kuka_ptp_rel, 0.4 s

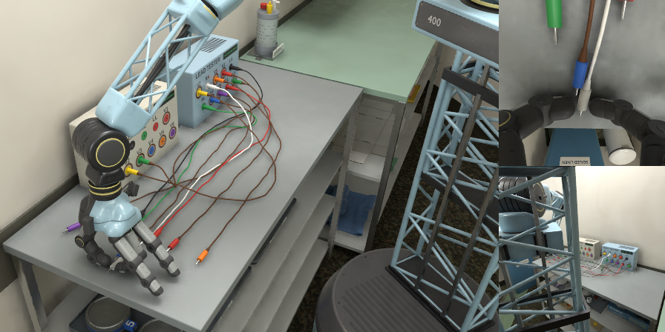R joints 24 87 34 56 -40 43 -119, 905 -92 3, 7 12 -99, -60 80 6, 15, tips 0 -20 156, 30 125 157, 0 18 160, -30 123 158. Torso joints 756. Base. Camera 1052 678 790, -42 -70 -57, -87 49 4

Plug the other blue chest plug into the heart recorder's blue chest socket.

PTP_REL {A1 0.01, A2 -0.03, A3 -0.01, A4 0.05, A5 -0.01, A6 -0.02, A7 0.02}
GRIP(5.5)
SET_thumb({thumb_x 0.0, thumb_y 4.4, thumb_z -0.1})
SET_middle({middle_x 0.0, middle_y -6.2, middle_z -0.3})
